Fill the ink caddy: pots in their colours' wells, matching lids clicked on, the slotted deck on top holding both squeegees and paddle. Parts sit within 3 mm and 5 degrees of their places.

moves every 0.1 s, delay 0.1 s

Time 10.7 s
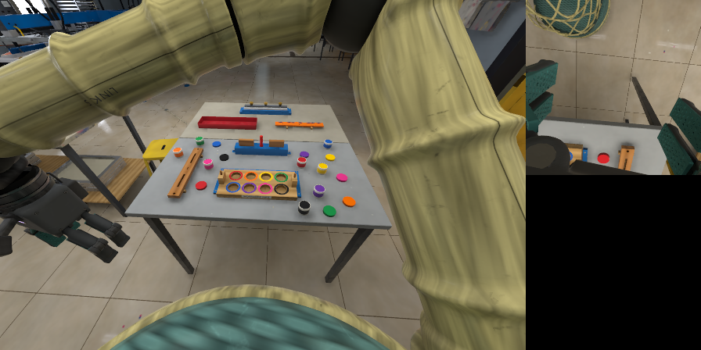C544 R417585288501600500403501524112e530497317 E514543

hold
Re500507505
Re501517513
Re500524518
Re500526518
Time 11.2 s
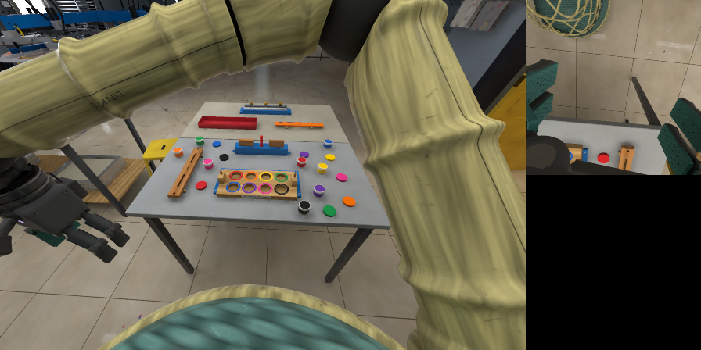C544 R417585288500600500403500524112e530500320 E514543

Re499527517
Re499528517
Re498528516
Re498522512
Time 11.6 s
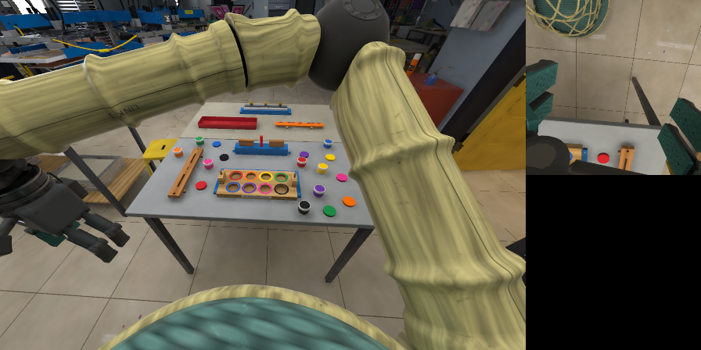C544 R417585288500600500403500524112e530512327 E514543

hold
R500500499
hold
hold
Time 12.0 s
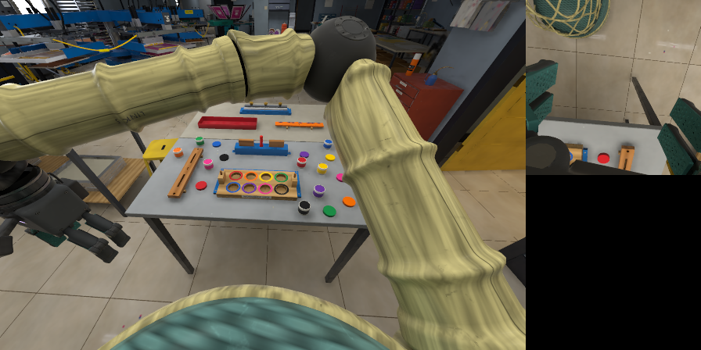C544 R417585288500600500403500524112e529517330 E514543

hold
B501500503
B505500513
B510500528
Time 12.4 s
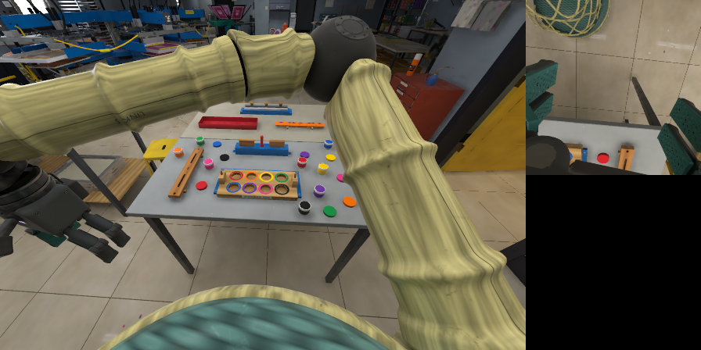C544 R417585288500600500403500524112e530517330 E514543

R499501501 B515501544
B520501557
B524501565
B525502568
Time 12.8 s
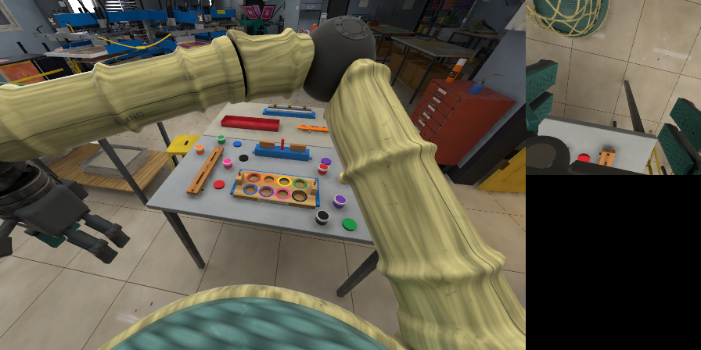C544 R417585288500600500403500524112e531517328 E514543

B524502568
R499500499 B522501560
B518501549
R501499499 B514501537
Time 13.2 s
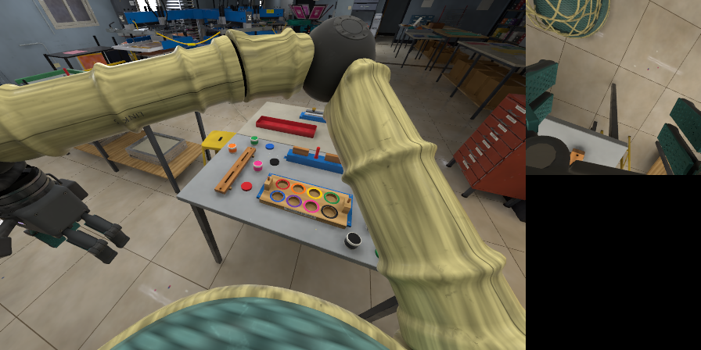C544 R417586288501600500403501524112e531517328 E514543

B508500521
hold
R501499499
hold
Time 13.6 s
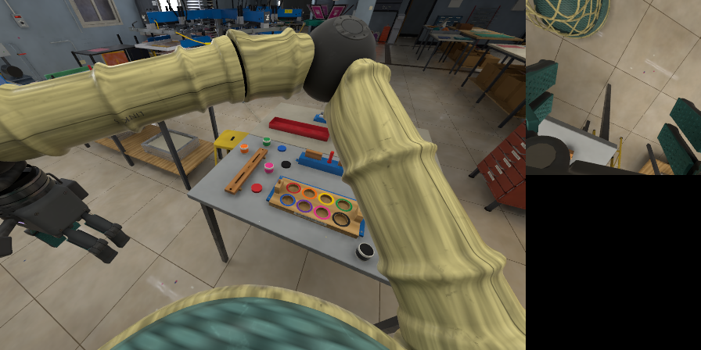C544 R417585288501600500403501524112e529517330 E514543

hold
hold
hold
R500500499
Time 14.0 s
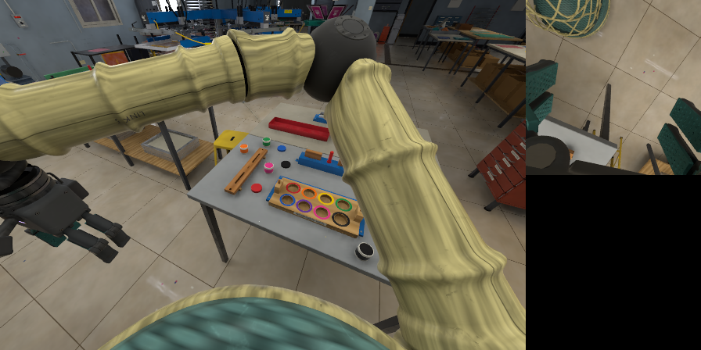C544 R417585288500600500403500524112e529517330 E514543

hold
hold
R508502513500504500460
R516505526500509500500
R524510538500513500500
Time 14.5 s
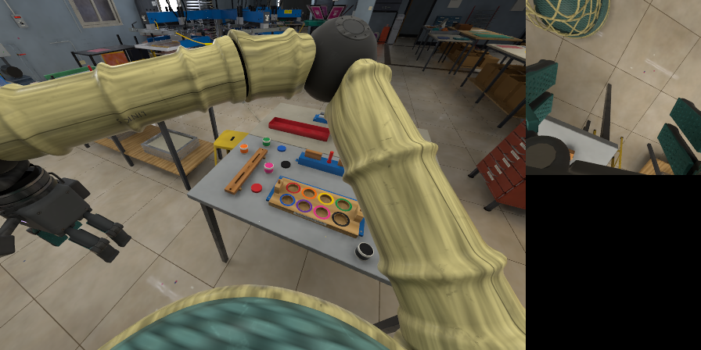C544 R418586290501600500403501526111e531517331 E514543

R528514544500515500500
R529515546500516500500
R529516545500516500500
R529516546500515500500
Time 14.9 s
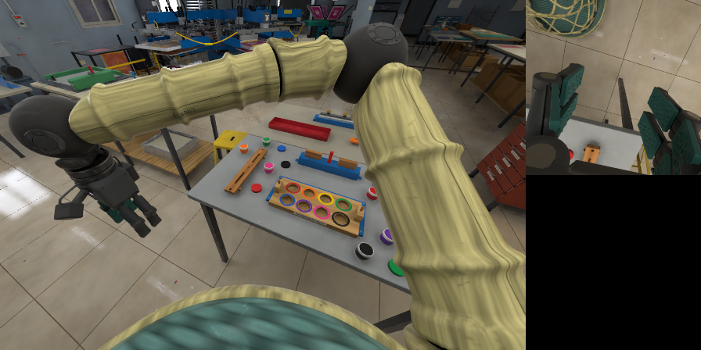C544 R429591308500600500411500546072e546520334 E514543

R528516546501515500500
R528517546501516500500
R528517545500516500500
R528517545500516500500
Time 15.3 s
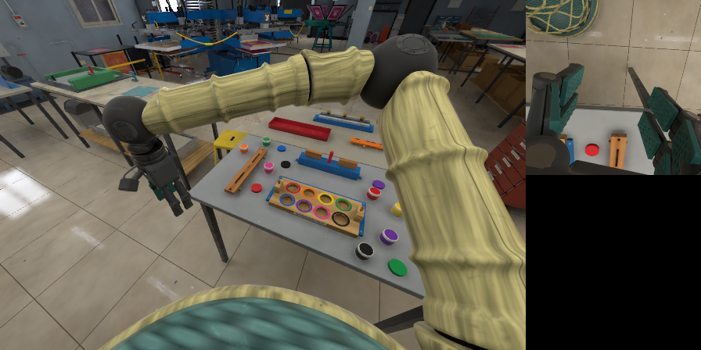C544 R441599328500600500424500565072e561523336 E514543

R528517546501516499500
R528517545501515499500
R528517545501515500500
R528517545500516500500
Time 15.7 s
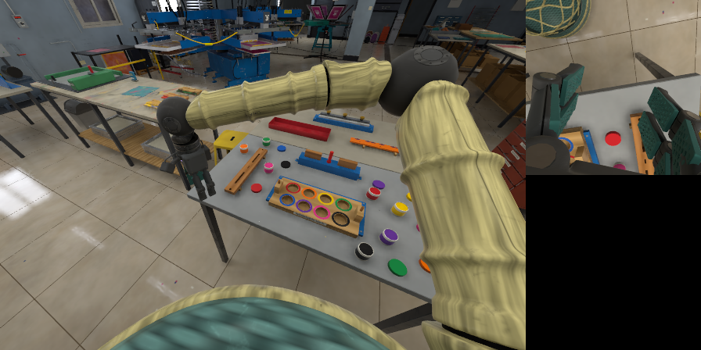C544 R453606347500600500442501581072e572527336 E514543

R527517545500516500500
R527518544501516500500
R528518545501515500500
R528517544501515500500
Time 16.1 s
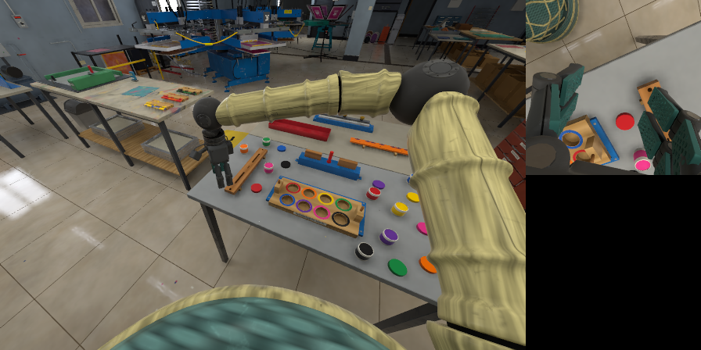C544 R466614367500600499463501593072e580532337 E514543

R528518545501516500500
R527518545501516500500
R526518544500515500500
R527519545500516499500
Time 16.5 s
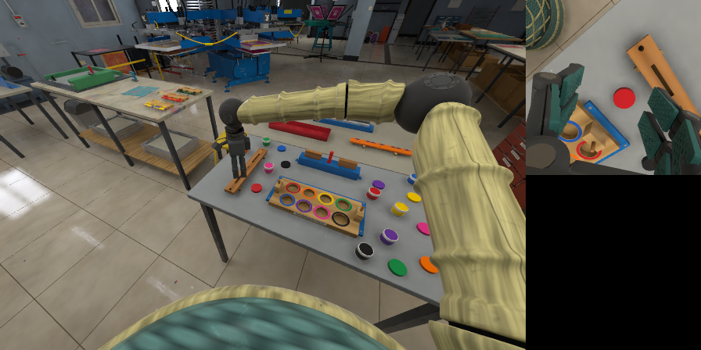C544 R478622386500600500485500599072e585538337 E514543

R528518545501516500500
R528519545501515500500
R527519544501515500500
R526519544501516500500
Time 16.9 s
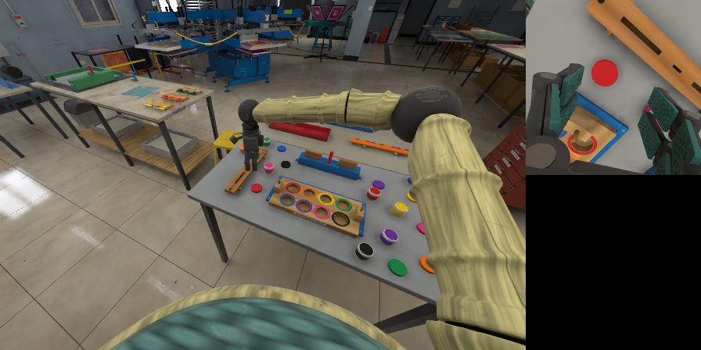C544 R490630406500600499509501600072e587545339 E514543

R527520545501516500500
R526520543501515500500
R524520540501514499500
R519517532501512499500
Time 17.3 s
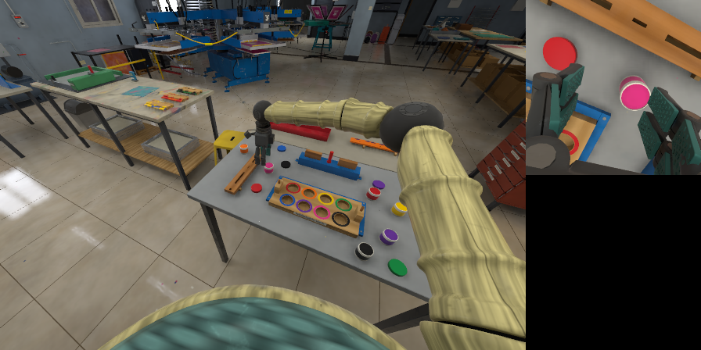C544 R502639425500600499532501595072e585554341 E514543

R512513522501509500500
R505507511
hold
hold
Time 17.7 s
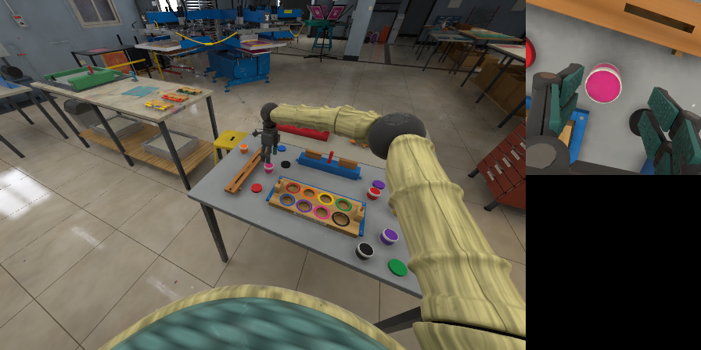C544 R508645435500600499544501590072e581560343 E514543

hold
hold
hold
R501505495
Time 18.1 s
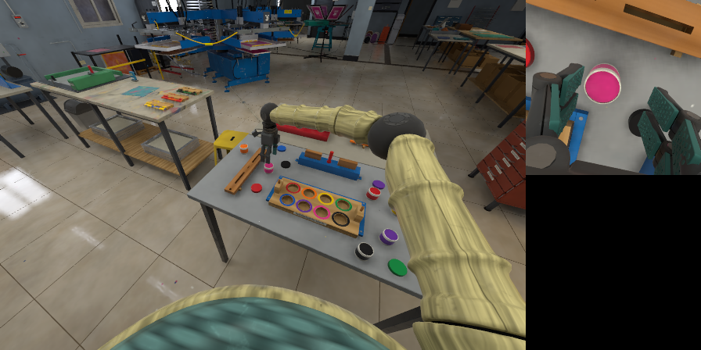C544 R508645435500600500544500590072e581559343 E514543

R501510490
R501514491
R500516494
R500519497
